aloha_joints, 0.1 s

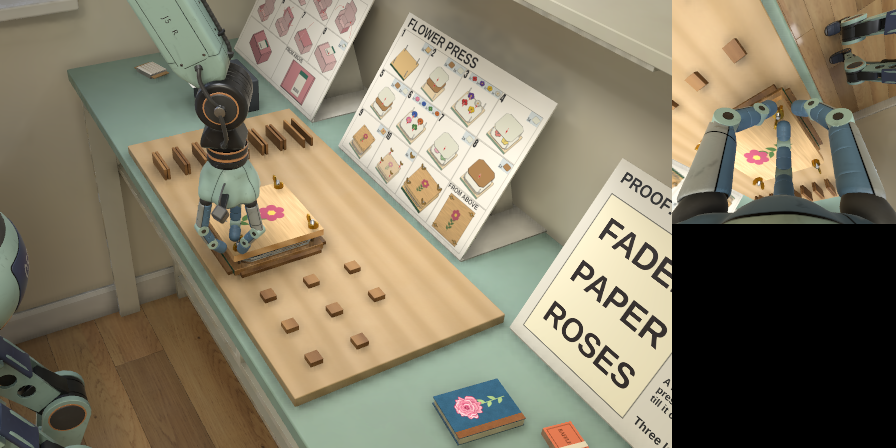R joints 18 26 119 5 27 -149, 385 -129 879, 0 0 -100, -60 80 1, 20, tips 0 -18 147, 16 9 147, -16 9 146. Torso joints 283. Base. Camera 161 -1090 1632, 31 75 -59, 93 -36 3
[0.309, 0.461, 2.085, 0.093, 0.478, -2.607, 0.14, 0.000, -0.018, 0.147, 0.016, 0.009, 0.147, -0.016, 0.009, 0.146, 0.283, 0.000, 0.000, 0.000]

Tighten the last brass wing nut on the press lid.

[0.300, 0.462, 2.089, 0.096, 0.470, -2.194, 0.14, 0.000, -0.018, 0.147, 0.016, 0.009, 0.147, -0.016, 0.009, 0.146, 0.283, 0.000, 0.000, 0.000]
